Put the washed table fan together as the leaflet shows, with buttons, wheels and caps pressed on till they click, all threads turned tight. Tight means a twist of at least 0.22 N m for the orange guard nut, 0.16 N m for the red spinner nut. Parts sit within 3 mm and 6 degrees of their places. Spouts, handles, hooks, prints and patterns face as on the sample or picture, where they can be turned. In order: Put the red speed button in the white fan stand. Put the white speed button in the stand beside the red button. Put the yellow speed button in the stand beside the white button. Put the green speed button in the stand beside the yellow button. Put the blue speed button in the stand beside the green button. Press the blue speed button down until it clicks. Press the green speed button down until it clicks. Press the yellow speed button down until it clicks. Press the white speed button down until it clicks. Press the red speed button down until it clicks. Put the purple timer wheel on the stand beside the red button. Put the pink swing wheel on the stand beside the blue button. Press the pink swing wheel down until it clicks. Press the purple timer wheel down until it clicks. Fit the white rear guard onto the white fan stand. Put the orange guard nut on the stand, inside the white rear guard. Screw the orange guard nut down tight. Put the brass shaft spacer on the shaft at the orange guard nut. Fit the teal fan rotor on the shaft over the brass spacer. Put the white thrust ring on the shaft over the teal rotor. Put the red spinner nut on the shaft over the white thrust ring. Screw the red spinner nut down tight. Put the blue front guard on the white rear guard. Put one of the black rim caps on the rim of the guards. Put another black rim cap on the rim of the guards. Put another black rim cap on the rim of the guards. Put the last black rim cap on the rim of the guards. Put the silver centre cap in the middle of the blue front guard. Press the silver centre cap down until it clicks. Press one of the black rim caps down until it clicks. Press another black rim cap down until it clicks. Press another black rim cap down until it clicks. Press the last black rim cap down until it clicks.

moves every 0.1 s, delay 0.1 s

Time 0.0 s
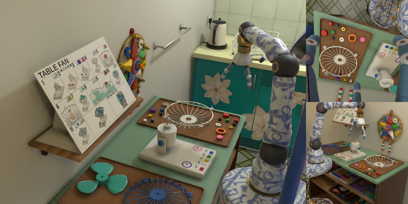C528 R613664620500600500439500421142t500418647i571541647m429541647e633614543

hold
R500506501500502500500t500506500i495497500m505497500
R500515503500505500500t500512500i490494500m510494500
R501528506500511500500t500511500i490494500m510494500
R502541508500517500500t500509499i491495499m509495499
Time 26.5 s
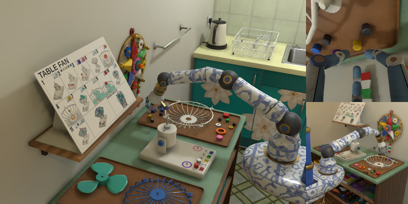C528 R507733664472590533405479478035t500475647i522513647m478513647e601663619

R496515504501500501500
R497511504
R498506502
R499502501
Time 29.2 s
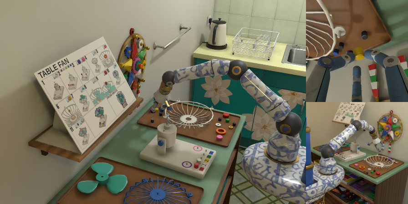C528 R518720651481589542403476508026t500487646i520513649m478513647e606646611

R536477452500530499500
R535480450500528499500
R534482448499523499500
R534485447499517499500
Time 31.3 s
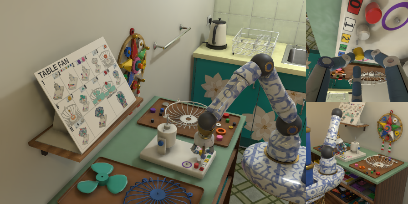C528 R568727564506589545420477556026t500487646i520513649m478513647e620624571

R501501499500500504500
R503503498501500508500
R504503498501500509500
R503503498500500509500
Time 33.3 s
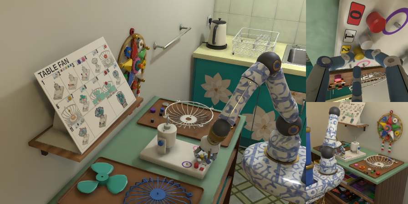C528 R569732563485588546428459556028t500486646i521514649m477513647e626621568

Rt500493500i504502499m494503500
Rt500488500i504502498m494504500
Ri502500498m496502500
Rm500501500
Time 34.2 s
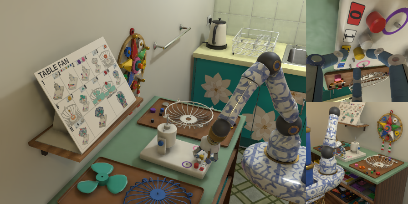C528 R569732563485588546428459556042t500472646i525515647m474515647e626621568

R502488497
R501490497
R500493499
hold
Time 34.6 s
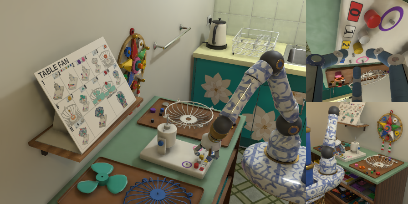C528 R570728561485588546428459555041t500472646i525514647m476514647e629619569

hold
hold
R502498512498497498500t500501500i499500500m501500500
R504496526496493496500t500503499i495498498m505497498
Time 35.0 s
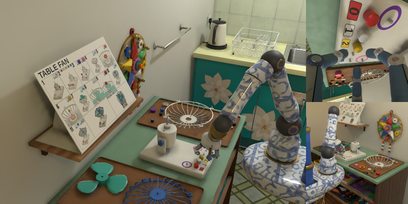C528 R570727562485588545427459555040t500472646i525514647m476514647e629619569

R504491543491488492500t500501500i498499500m502499500
R504488553487483488500i499499500m501499500
R507486561484478488500t500503500i496498499m504498499
R511486563483475488500t500500501i501500500m499500500
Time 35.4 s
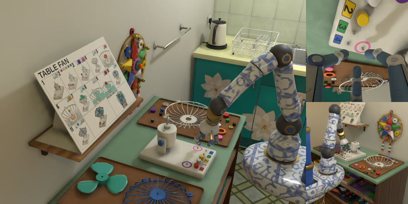C528 R571723581490595529413478544036t500473646i522513646m478513646e639615576

R515487562485473490500t500502499i496498499m504498499
R519489561487473492500t500501500i501500501m499501501
R524491560490475494500t500502500i498499500m502499500
R528494558493478496500t500503499i497498499m503498499
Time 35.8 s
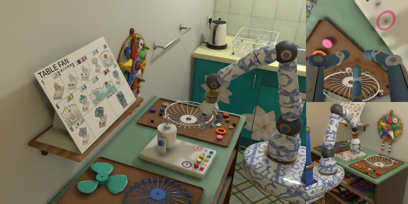C528 R578718607497600505401497510031t500476646i520511646m480512646e646614584

R532496555497485498500t500500501i501501501m499501501
R535497553499493499500t500499501
R538498551
R539502549
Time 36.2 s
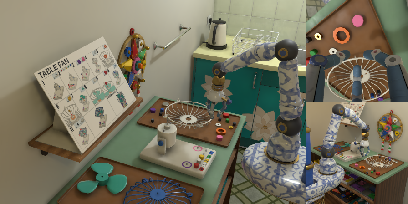C528 R591716630499600499400499493032t500476647i521512647m480512647e649614589

R542506548501499499500m499500500
R543510544
R541517539e506505521
R536523533
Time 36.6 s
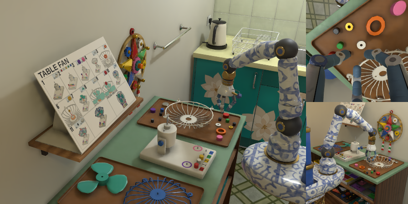C528 R608720651499600499400499492033t500476647i521512647m479512647e651615595

R523525520
R510523508
R503514501
hold
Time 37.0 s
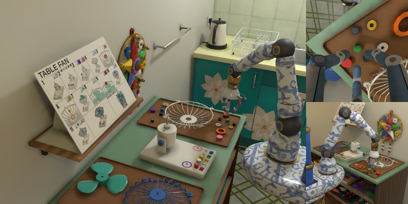C528 R617730658500600500400500492033t500476647i521512647m479512647e652618604

hold
hold
R498508500
R498515500
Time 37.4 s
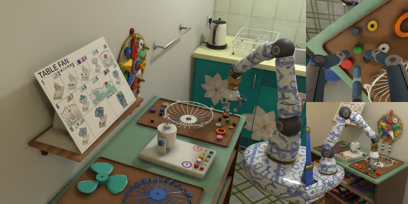C528 R617730658500600500400500492033t500476647i521512647m479512647e652618604

R498519500
R499519500
R500516499
R500512499
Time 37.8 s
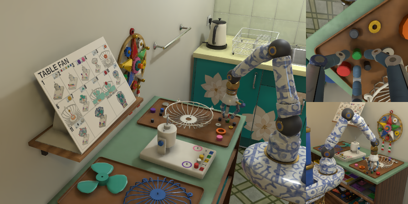C528 R616738658500600500400500492033t500476647i521512647m479512647e649620608

R500507500
R500503500
hold
hold
Rt500503500i497498500m503498500
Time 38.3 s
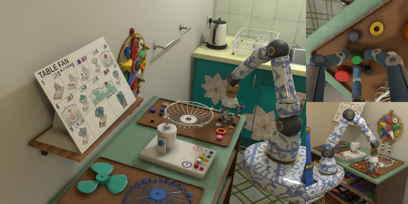C528 R616741658500600500400500492033t500476647i521512647m479512647e649621610

Rt500506500i495497500m505497500
hold
Rt500506500i495497500m505497500
Rt500505500i495497500m505497500
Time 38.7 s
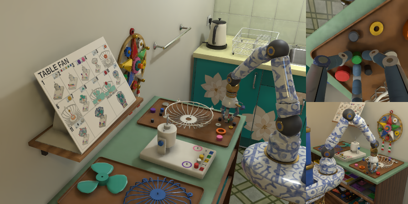C528 R616741658500600500400500492023t500481647i517510647m483510647e649621610

Rt500504499i495497498m505497498
Rt500507497i491495495m509495495
Rt500510494i486492491m514492491
R500498500t500510494i487492492
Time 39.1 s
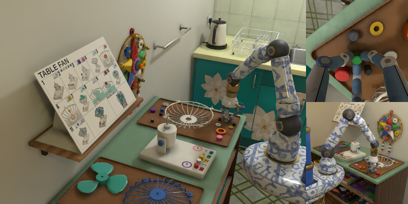C528 R616741658500600500400500492017t500484647i514508646m486508646e649621610

R500490500m513493493
R498480499500501500500i488493493
R490474491500503500500
R480472482500505500500m512493493
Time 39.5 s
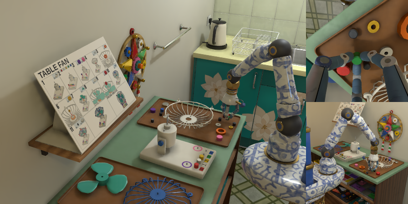C528 R615735658500600500400500493016t500484646i514508646m486508646e650620608

R470475470500508500500
R462480460499510500500
R459484453499512500500
R461488450499514500500
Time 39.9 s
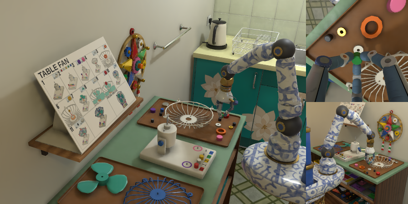C528 R602725643500600500400500506016t500484646i514508646m486508646e649616597

R464490447499515500500
R466492446499515501500
R467493444499515501500
R470494443499515500500
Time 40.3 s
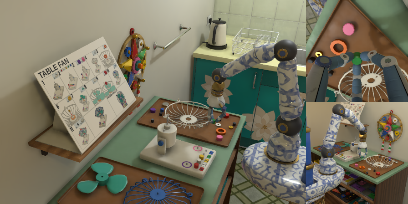C528 R587721620500600501404500527016t500484646i514508646m486508646e648614589

R472496441499515500500
R474497440499515501500
R477499439499513501500
R481502440499512500500
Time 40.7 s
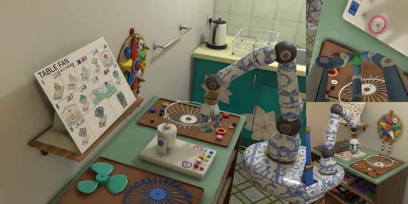C528 R577719594500600501412500548016t500484646i514508646m486508646e645614583

R484508443499511500500
R488513450499509501500
R493518469499505501500
R498519488499502500500
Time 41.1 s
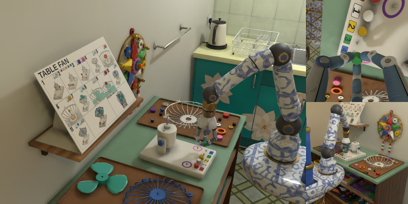C528 R571723571500600501420499560016t500484646i514508646m486508646e639615580

R500512498
R500504500
hold
hold
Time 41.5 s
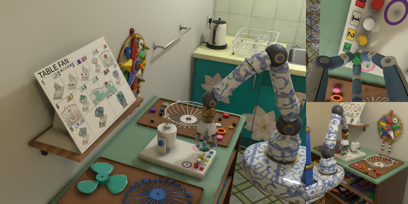C528 R571728570500600500420500561016t500484646i514508646m486508646e635617580

hold
hold
R500505500
R500510500
R501510500
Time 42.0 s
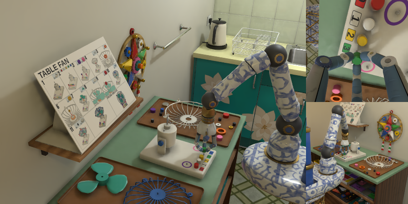C528 R571729570500600500420500560016t500484646i514508646m486508646e635617581

R501508500
R500507500
R500506500e496502505
R500504500
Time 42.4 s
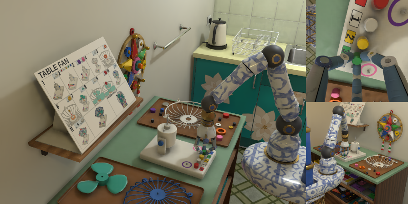C528 R571733570500600500420500561016t500484646i514508646m486508646e633618581

hold
hold
Rm511492494
Rt500508497i491495496m509494496
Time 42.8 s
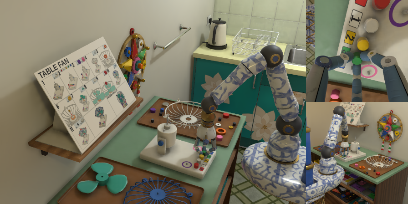C528 R571733570500600500420500560016t500484646i514508646m486508646e632618582

Rt500503499i497498499m503498499
Rt500499500i501500500m500501500
Ri501500500m499501500
Rt500498499i501501499m499501499
